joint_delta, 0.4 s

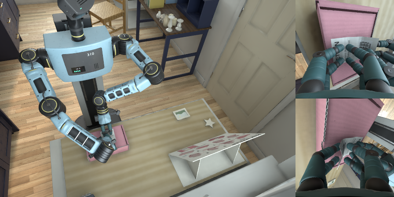R joints 73 -3 -84 33 -75 102 25, 456 3 111, -59 17 -79, -80 -27 54, 7, tips 19 -12 131, 19 12 130, -19 5 126, -19 -21 130. L joints 92 18 -117 120 -128 73 109, 394 16 99, 42 -3 -91, 90 -6 42, 3, tips 19 10 131, 19 -9 131, -19 -9 131, -19 10 131. Torso joints 681. Base. Camera 931 -46 1051, -56 31 -77, 40 91 8

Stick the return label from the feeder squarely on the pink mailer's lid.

R517516499537493492528499t500500500i500500500m500501500r500511499 L497498497496499498500508t500500500i500491503m500491503r500500500 B500500500
